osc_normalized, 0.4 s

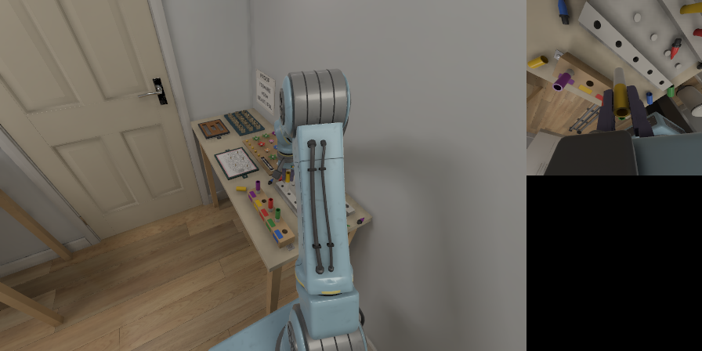R 516 -197 122, 0 -1 -100, -62 -78 1, 17. Camera 15 147 663, 67 -34 -66, -45 -89 0

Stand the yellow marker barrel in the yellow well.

[0.158, 0.398, -0.110, 0.001, 0.000, 0.188, 0.68]
